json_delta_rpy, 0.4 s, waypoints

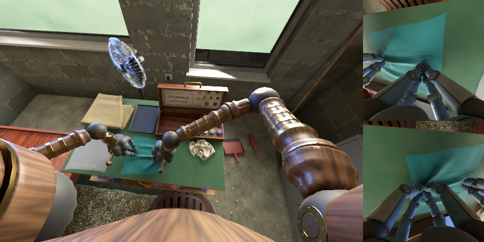R 364 156 863, 1 31 -95, 75 63 21, 4, tips 0 -12 180, 14 -1 181, 0 11 182, -17 2 180. L 377 328 865, -2 -32 -95, -66 72 -22, 3, tips 0 9 183, 10 -2 184, 1 -14 185, -9 -3 183. Camera 101 6 1709, 53 4 -84, 7 -100 0

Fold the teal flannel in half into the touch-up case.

{"right": {"position": {"x": 1.2, "y": -0.2, "z": -2.6}, "rotation": {"roll": 0.0, "pitch": -0.1, "yaw": 0.0}, "grip": 0.00, "thumb": {"thumb_x": 0.0, "thumb_y": 0.6, "thumb_z": -1.0}, "index": {"index_x": -12.2, "index_y": 1.1, "index_z": -0.3}, "middle": {"middle_x": 0.4, "middle_y": -9.9, "middle_z": -1.6}, "ring": {"ring_x": 4.3, "ring_y": -1.9, "ring_z": -0.5}}, "left": {"position": {"x": 0.7, "y": 1.6, "z": -1.6}, "rotation": {"roll": 0.1, "pitch": 0.0, "yaw": 0.0}, "grip": 0.00, "thumb": {"thumb_x": 0.0, "thumb_y": -34.0, "thumb_z": -21.1}, "index": {"index_x": -46.7, "index_y": 1.7, "index_z": -32.1}, "middle": {"middle_x": -1.0, "middle_y": 44.1, "middle_z": -36.2}, "ring": {"ring_x": 45.3, "ring_y": 2.4, "ring_z": -32.2}}}
